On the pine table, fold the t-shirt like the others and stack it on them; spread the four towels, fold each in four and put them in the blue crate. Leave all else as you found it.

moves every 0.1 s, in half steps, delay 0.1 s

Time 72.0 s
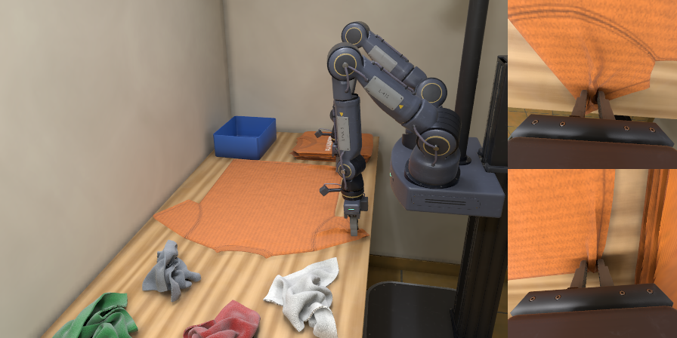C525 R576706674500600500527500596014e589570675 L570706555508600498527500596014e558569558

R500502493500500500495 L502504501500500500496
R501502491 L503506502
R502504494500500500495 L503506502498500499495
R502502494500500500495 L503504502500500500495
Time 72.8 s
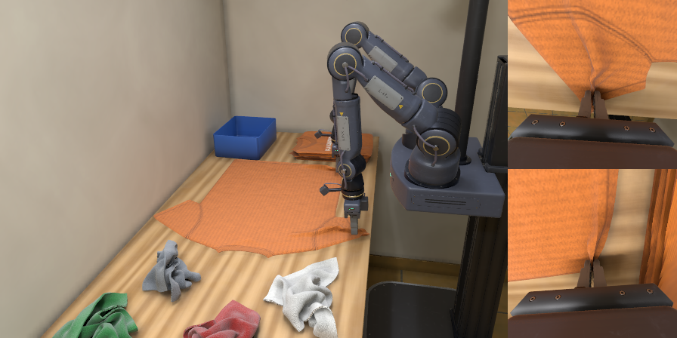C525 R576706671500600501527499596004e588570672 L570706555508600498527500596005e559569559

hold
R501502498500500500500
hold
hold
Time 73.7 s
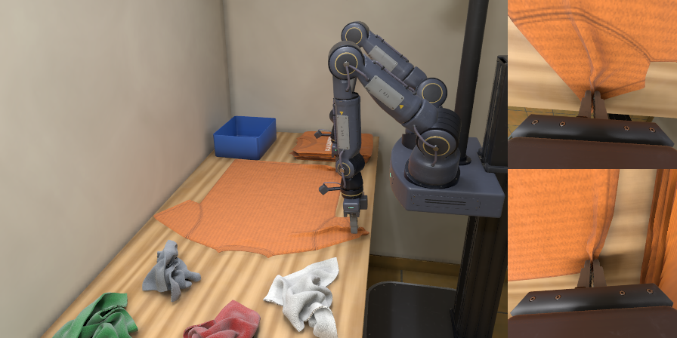C525 R576705671501600500527500596003e590568673 L569703556509600498527500596004e562565556

R494470501498500496500 L486442503
R492470502499500494500 L481440504
R486472503499500494500 L471440508
R483472504499498494500 L463444509
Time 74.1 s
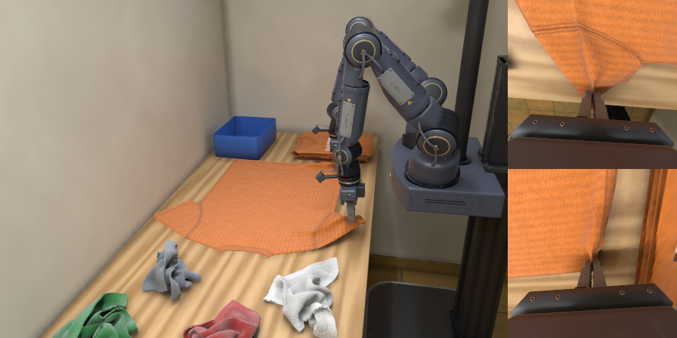C525 R574699672505600499527500596003e595565676 L566691556509600498527500596004e572555546

R481474504499500494500 L457450511
R477478506499500494500 L454454513
R477480506499500494500 L450458515
R476482508499500494500 L447462516
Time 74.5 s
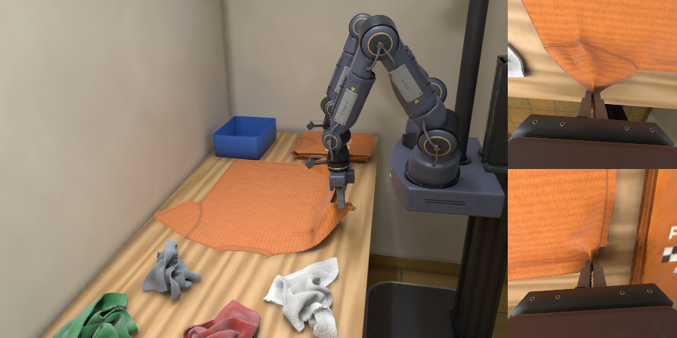C525 R569694673509600498527500596003e597564678 L556681559509600498527500596004e578551541

R474484507498500496500 L445468515
R472486506498500496500 L443472515
R471486508500500496500 L440474516
R471486508500500496500 L437476517
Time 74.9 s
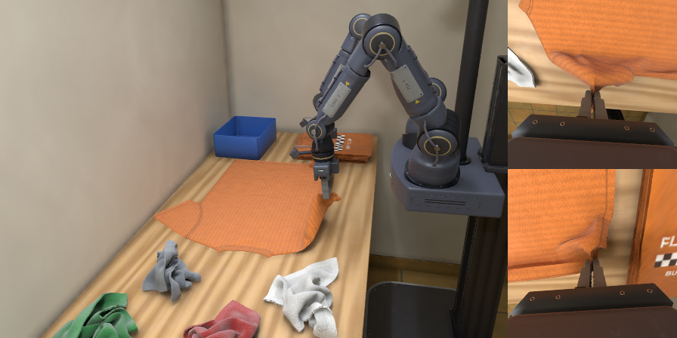C525 R564691674512599496527500596003e596565679 L545674562509600498527500596004e577552540

R471488508498500496500 L437480517
R471490508498500496500 L438482515
R470492509 L439486518
R471494508500500496500 L437490517
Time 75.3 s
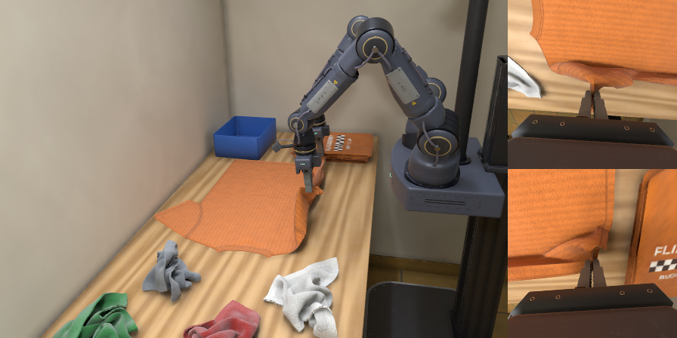C525 R557688676515599496527500596003e594567679 L531670566509600498527500596004e572555542

R471498508499500494500 L437498517
R469500508499500494500 L434502517
R470502509 L437504517
R470502509499500497500 L436506518
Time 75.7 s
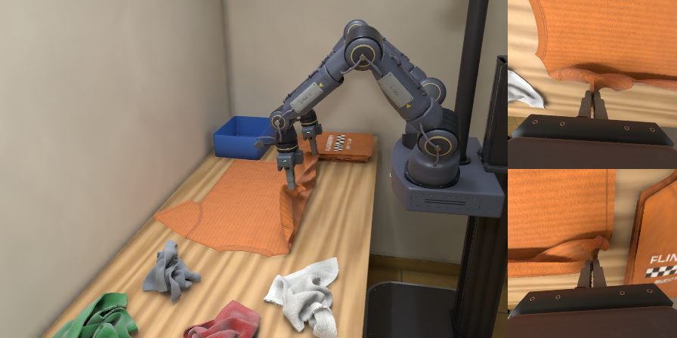C525 R551688678519598495527500596003e591571680 L518670570509600498527500596004e565561546

R471502508498500496500 L439510518
R471504508499500494500 L437514517
R471506508 L437516517
R471506508500500496500 L439518518
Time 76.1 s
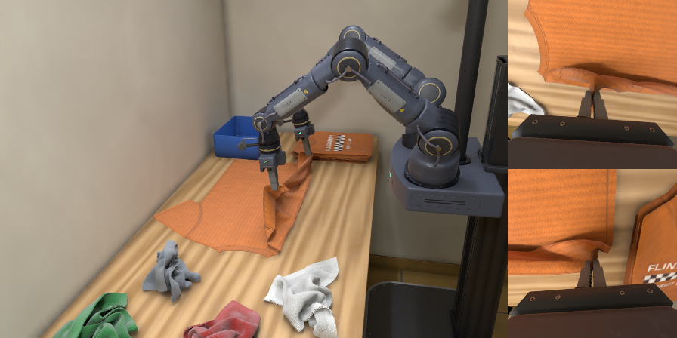C525 R544689680522597494527500596003e587577680 L505673573509600498527500596004e557570550

R471506508499500494500 L441522517501500503500
R474510507499500494500 L443526515
R474514507498500496500 L445534515
R477516506498500496500 L449540513
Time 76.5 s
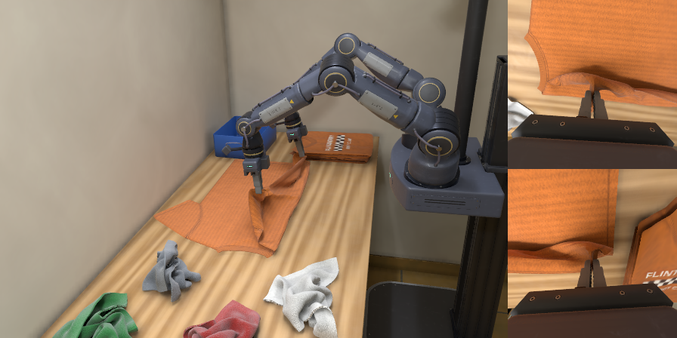C525 R538691681525596493527500596003e582583680 L491679577509600498527500596004e550582555

R480520506499500494500 L454546513
R482522505499500494500 L459550512
R485524505499498494500 L467554510
R488524504499500494500 L475556505
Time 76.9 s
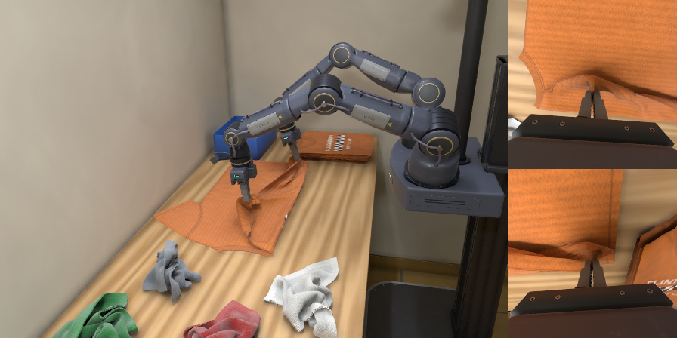C525 R534695683529595492527500596003e578592679 L482688580509600498527500596004e544597559

R493524500499500494500 L483554504
R497522501 L489548502
R499516502499500497500 L494534501
R499510502 L500524500
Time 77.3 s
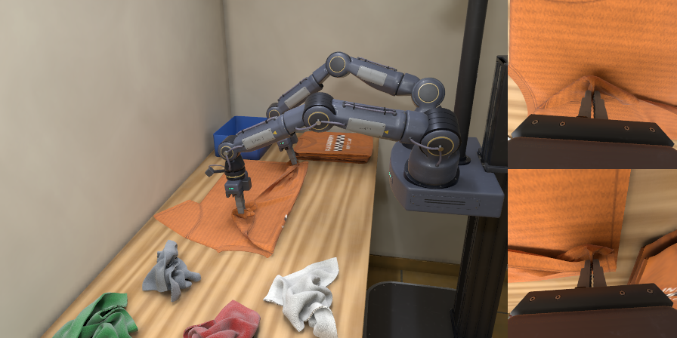C525 R532701683532594491527500596003e576599679 L479699581509600498527500596004e542608561

L500512500
L501504498
hold
hold
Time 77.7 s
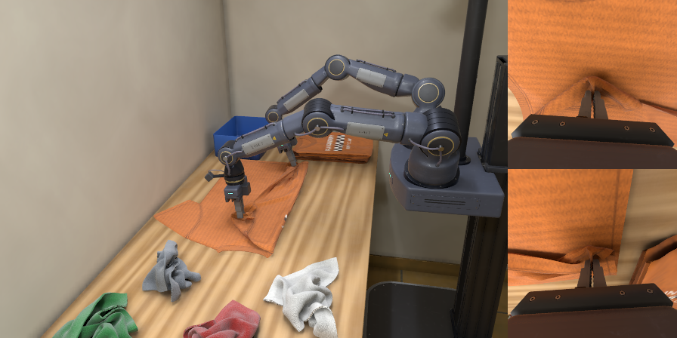C525 R532701683533594491527500596003e575600679 L478701581508600498527500596004e542609561

R506494499499500497500 L507486500
R508488498 L513474499499500497500
R512482496499500497500 L518462495499500494500
R515478495499500494500 L523454494497500493500
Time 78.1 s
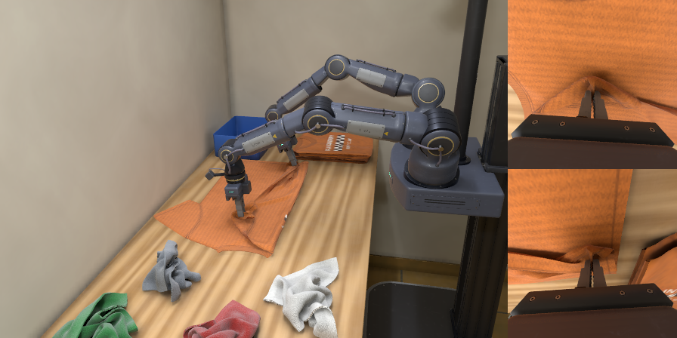C525 R532700683534594491527500596003e576598679 L480698580510600498527500596004e543605560

R519476496498500492500 L529446492497500493500
R522474495498500492500 L534442491498500492500
R525476495498500492500 L541444488499500490500
R526478493497498491500 L545446489498500489500
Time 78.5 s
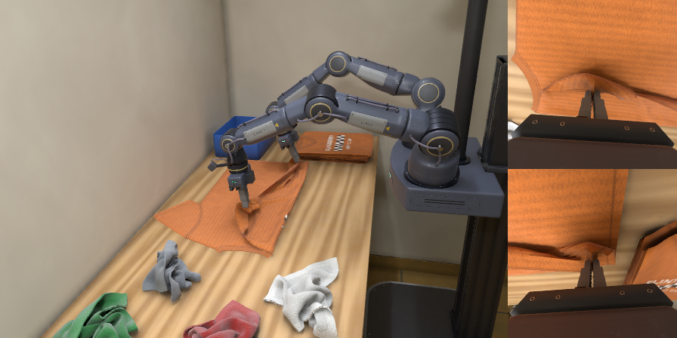C525 R536695682539592489527500596003e577595679 L485688579515599496527500596004e545594558

R526480493497500491500 L548448488498500489500
R529482492497500491500 L549452486498500489500
R530484491498500492500 L553456484496500488500
R530486491498500492500 L556458484496500488500
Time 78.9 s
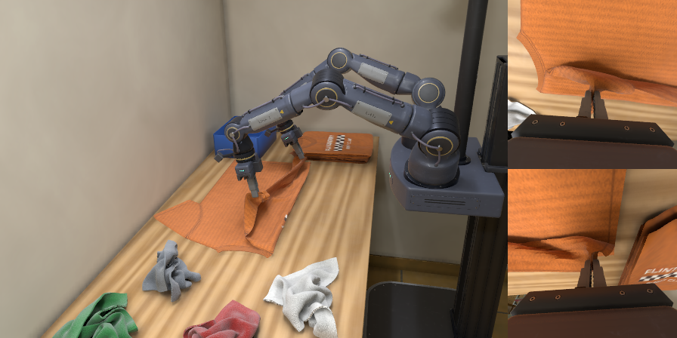C525 R541692681545589487527500596003e578592679 L495678576522597494527500596004e549584556

R530486491499500490500 L557462485496500488500
R531488492498500489500 L560466484498500489500
R534490491497500491500 L563472483496500488500
R537494491497500491500 L566478483497500486500
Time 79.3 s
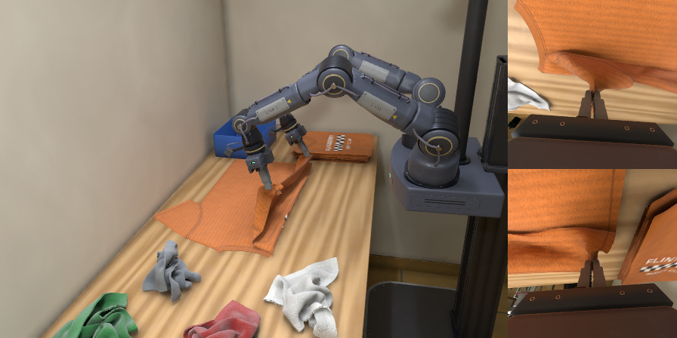C525 R547689679551585486527500596003e579590679 L507670573530595492527500596004e554575553

R537496491497500491500 L567484481495500485500
R537496491498500489500 L568488479495500485500
R540496490498500489500 L570490481495500485500
R538496489498500492500 L568490482497500486500
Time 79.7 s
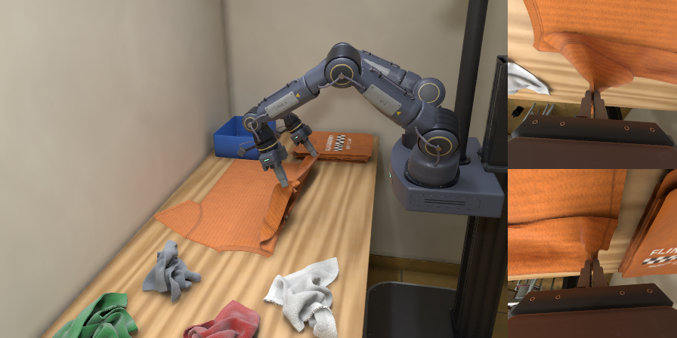C525 R556689677557580484527500596003e580588680 L522667568540591489527500596004e558569550

R534496491498500492500 L560492484499500487500
R529496492498500492500 L552496486498500489500
R523498494 L537498491498500492500
R518498495499500497500 L528498494499500494500
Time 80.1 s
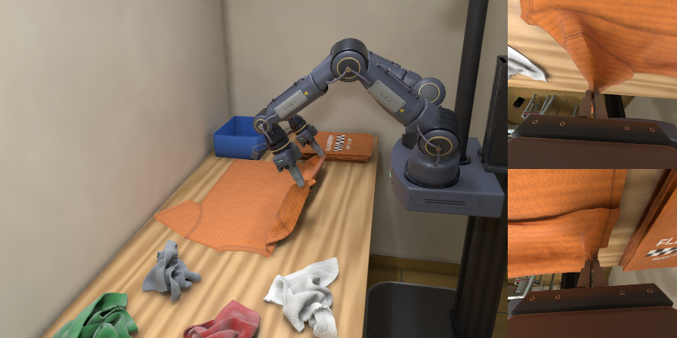C525 R561688675561577483527500596003e581587680 L532666566547587487527500596004e561566548

L517496496499500497500
R506500499
R503500499
hold
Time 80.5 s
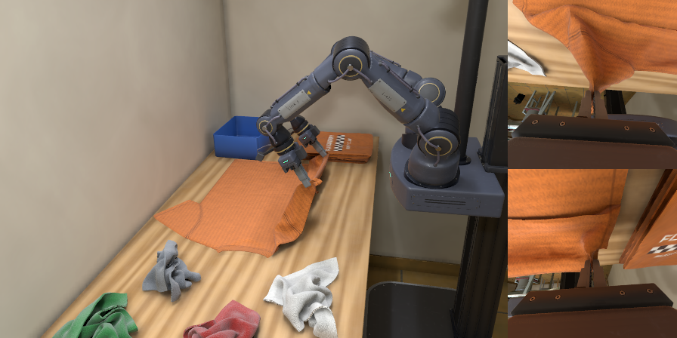C525 R563688674562577483527500596003e581587680 L534666565548587487527500596004e561565548

hold
hold
hold
hold
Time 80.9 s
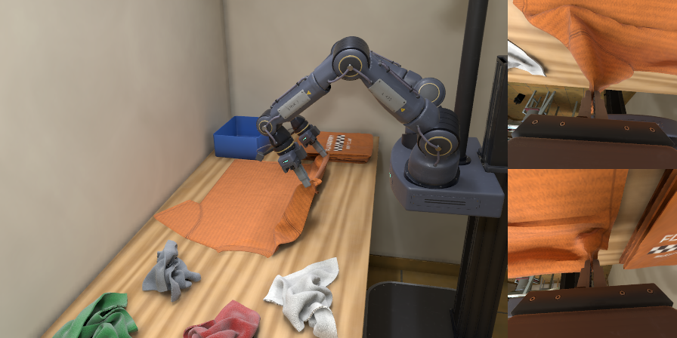C525 R563688675562577483527500596003e581587680 L534666565548587487527500596004e561565548

hold
hold
R506500499 L509502497
R508500498 L520504494
R511500498 L529508492
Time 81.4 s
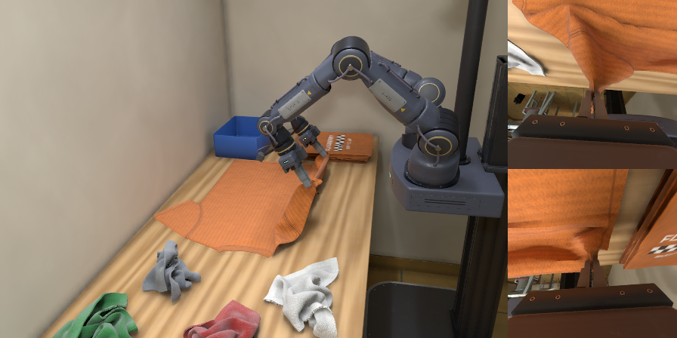C525 R563689674562577483527500596003e581586680 L536667565548587487527500596004e562564548

R514500497 L537510491
R517502496 L541512488
R518502495 L544512488
R518502495 L548512488
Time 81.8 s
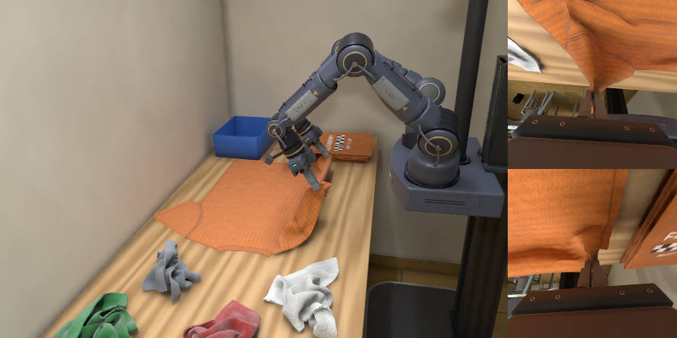C525 R566689674562577483527500596003e582585681 L543669563548587487527500596004e564562546

R518502495 L546512487
R518502495 L547514485
R519502496 L546514487
R517502496 L543510489
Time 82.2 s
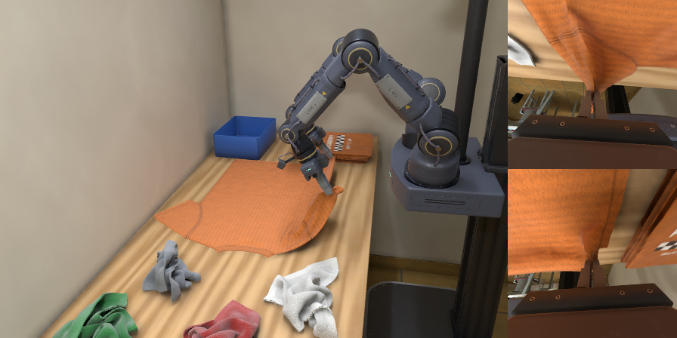C525 R570690673562577483527500596003e583584681 L554673560548587487527500596004e567560544

R514502497 L534508491
R511500498 L526506493
R509500497 L520504494
hold
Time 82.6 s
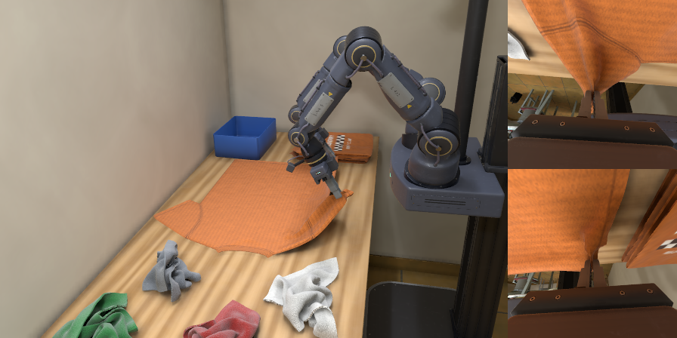C525 R572690672562577483527500596003e583583681 L558674558548587487527500596004e568558543

L506500499
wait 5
L500498500
R499496502499500497500 L494492501499500497500
R494492501498500496500 L489486502499500494500
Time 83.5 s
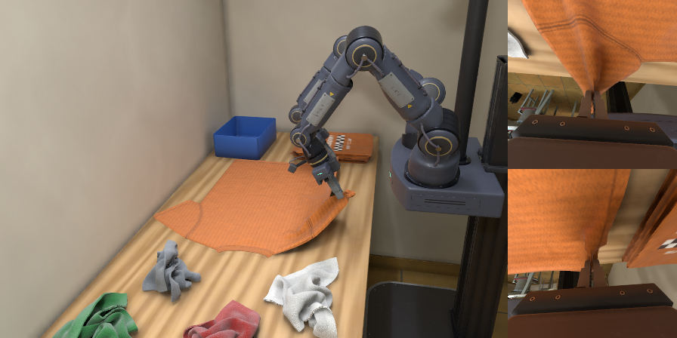C525 R572690672562577483527500596003e583583681 L559674558548587487527500596004e568558543

R491488503497500493500 L480480506497500493500
R489486502497498493500 L474474507497500491500
R486484503498500492500 L469470508496500488500
R483484504498500492500 L466470509497500486500
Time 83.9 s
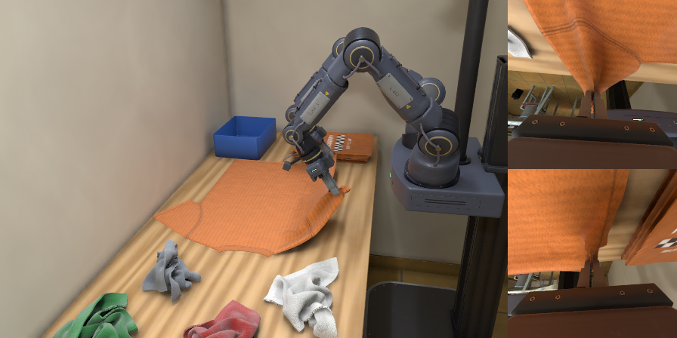C525 R569688673565574482526500596003e582586681 L554670560553583485527500596004e566560545

R482486505498500489500 L462472511497500486500
R481488507498500489500 L459476512497500486500
R480492506498500489500 L456482512496500488500
R480494506498500492500 L455486511496500488500
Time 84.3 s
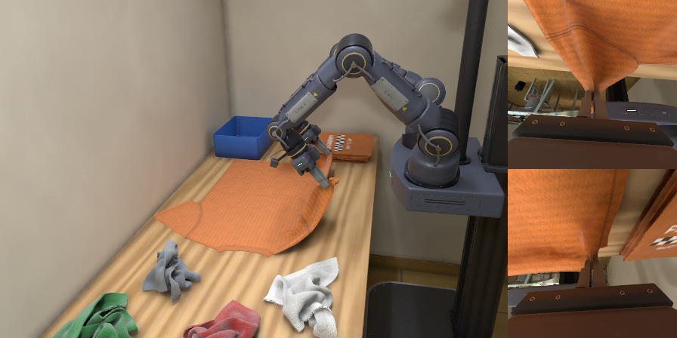C525 R565685674570568480527500596003e579591680 L545664562561577483527499596004e561566548

R480496506498500492500 L455490511496500488500
R480498506498500492500 L455492511498500489500
R480498506498500492500 L454494513498500489500
R480498506498500492500 L456494512497500491500
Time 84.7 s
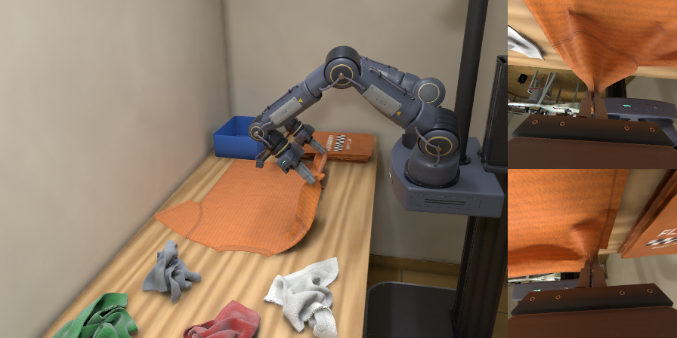C525 R560685675575563479527500596003e576598679 L535662565568571482526500596004e554575553

R482496505497500493500 L460496510497500491500
R486498503499500494500 L466496509497500493500
R489498502499500497500 L474498507499500494500
R493498503499500497500 L482498505
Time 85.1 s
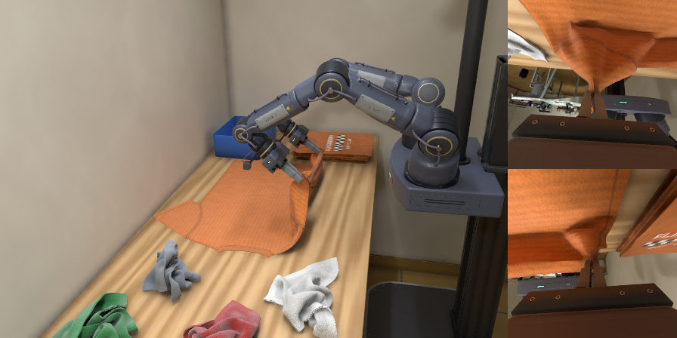C525 R556685676577560479527500596003e574604678 L527662567572567480526500596004e549584557

R499498502 L493498503499500497500
L500498500
hold
hold
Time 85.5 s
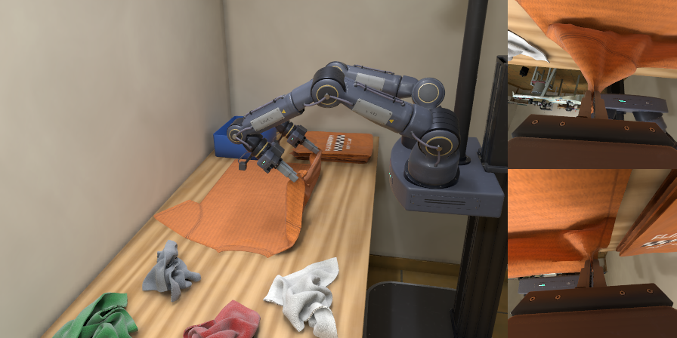C525 R555685677578559478527500596003e574605678 L525662568573565480526500596004e548586557

hold
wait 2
R506498499 L506498499 B502500500
R509498497 L509498497 B503500500
R509498497 L511498498 B505500500
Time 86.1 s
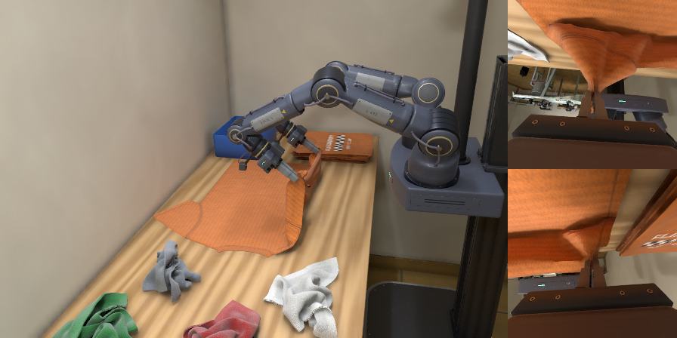C525 R555684677578559478527500596003e573605678 L525662568573565480526500596004e548585557

R512500496 L514500497 B506500500
R517498496 L517498496 B507500500
R519500496 L518498495 B508500500
R520498494 L520498494 B509500500
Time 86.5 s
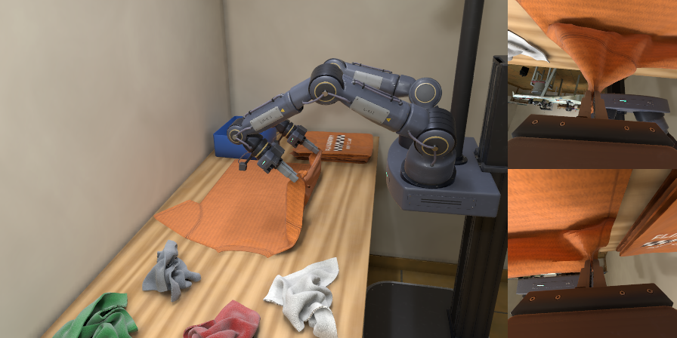C525 R556685676578559478527500596003e571602679 L525662568573565480526500596004e546583557

R520498494 L522498495 B511500500
R523498494 L523498494 B512500500
R525498495 L526498493 B512500500
R528498494 L527500491 B513500500
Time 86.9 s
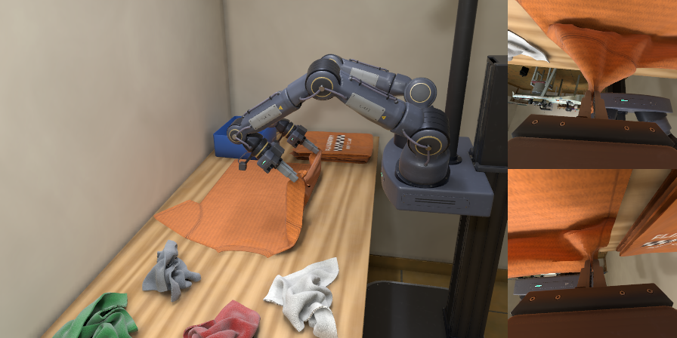C525 R555685676578559478527500596003e568598681 L525662568573565480526500596004e544579557

R531498492 L530498491 B514500500
R530500491 L529498492 B515500500
R531500492 L531498492 B515499500
R534498491 L534498491 B517499500
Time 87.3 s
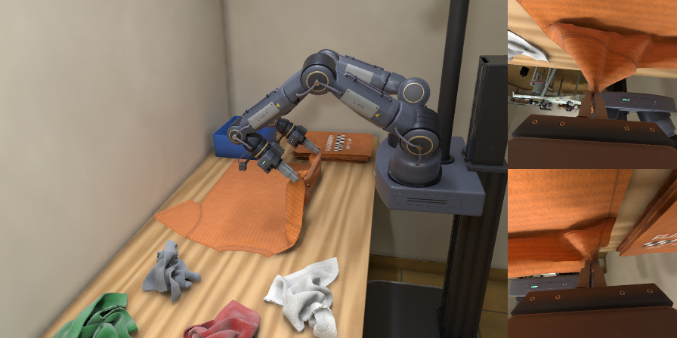C525 R556685676578559478527500596003e564594684 L525662568573565480526500596004e540575556

R533498493 L534498491 B517500500
R531498492 L534500491 B517500500
R535498489 L535498489 B517500501
R537498491e512484510 L535498489 B518500501
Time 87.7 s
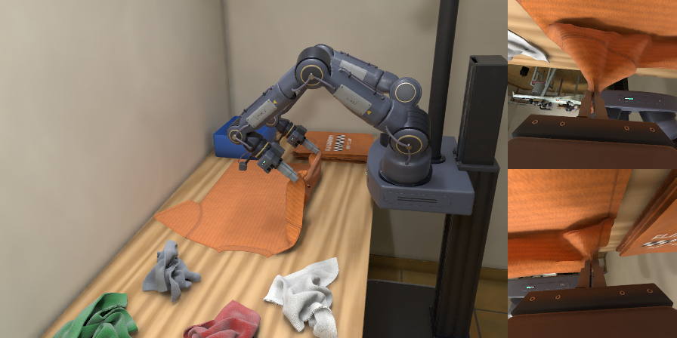C525 R555685676578559478527500596003e560589686 L525662568573565480526500596004e536571556

R537498491 L535498489 B518500500
R535498489 L537500491 B518500500
R535500489 L536498492 B518500500
R536498492 L534498491 B518500500
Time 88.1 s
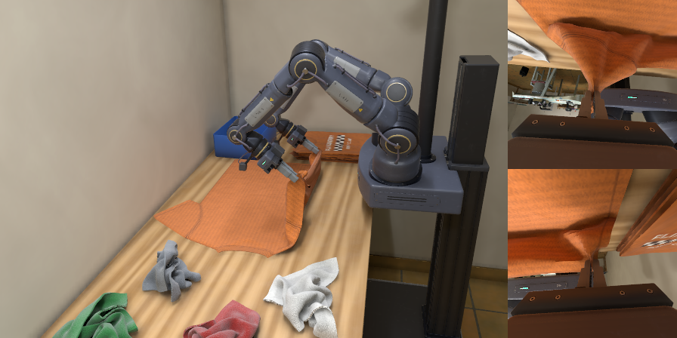C525 R555685676578559478527500596003e555586689 L525662567573565480526500596004e532567556

R536498492 L535498489 B518500500
R534500491 L535500489 B517500500
R534498491 L534498491 B517500500
R534498491 L534498491 B517500500
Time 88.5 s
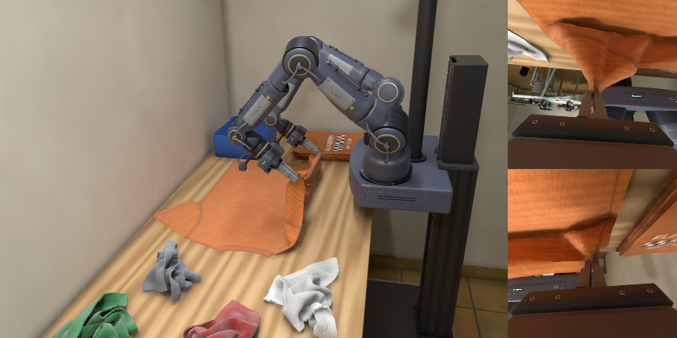C525 R555685676578559478527500596003e550583692 L525662567573565480526500597004e528564556

R531498492 L531498492 B516500500
R530500491 L531500492 B515499500
R530498491 L530498493 B515499500
R530498493 L528498494 B514500500
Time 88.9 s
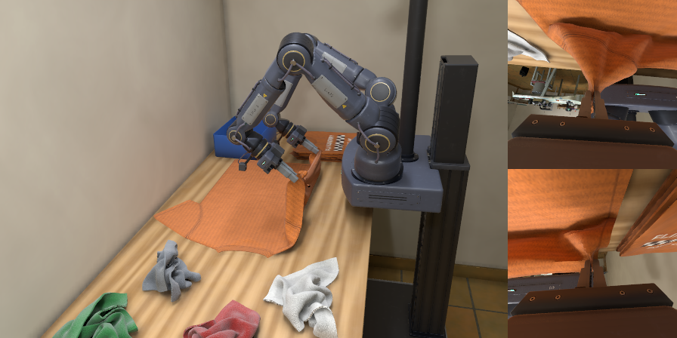C525 R555685676578559478527500596003e545580694 L525662568573565480526500597004e524561556

R525500495 L525498495 B512500500
R526498493 L526498493 B512500500
R522498495 L523498494 B511500500
R519498496 L520500494 B510500500
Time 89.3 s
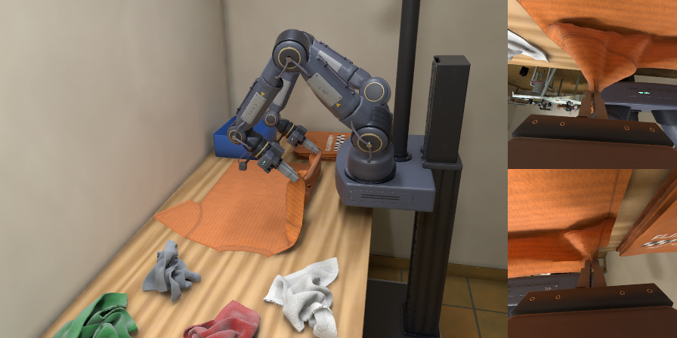C525 R555684677578559478527500596003e542579696 L525662568573565480526500596004e522559556

R518500495 L518500495 B509500500
R518500495 L517498496 B508500500
R514500497 L514498497 B506500500
R509498497 L509500497 B505500500
